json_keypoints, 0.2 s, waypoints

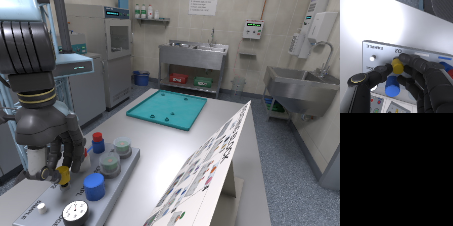R 773 -230 106, -3 4 -100, -57 82 5, 24, tips 0 -20 175, 30 13 175, 0 27 178, -30 13 175. Base. Camera 1181 -348 439, -55 72 -43, 77 63 6
{"arm": {"points": [777.0, -234.7, 226.1, 786.1, -247.4, 105.2, 760.9, -211.6, 107.4], "thumb": [0.0, -20.3, 174.5], "index": [30.3, 13.3, 175.1], "middle": [0.0, 26.8, 178.5], "ring": [-30.3, 12.5, 175.2]}, "base": [0.0, 0.0, 0.000]}

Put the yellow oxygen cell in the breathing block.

{"arm": {"points": [778.3, -235.7, 225.0, 782.1, -241.3, 104.3, 765.3, -217.4, 106.2], "thumb": [0.0, -9.9, 170.9], "index": [30.3, 13.1, 175.2], "middle": [0.0, 8.5, 172.5], "ring": [-30.3, 12.3, 175.2]}, "base": [0.1, 0.0, 0.000]}
